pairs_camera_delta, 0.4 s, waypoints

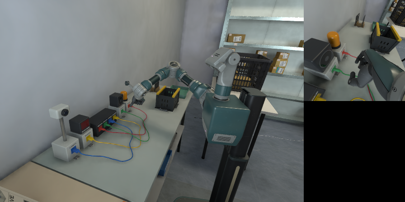R -140 29 1213, -48 72 50, 39 -34 86, 18, tips 17 24 106, 17 70 108, 7 43 74, -10 40 66, -22 39 60. Base. Camera 630, 5 -92 -39

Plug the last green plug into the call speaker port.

done
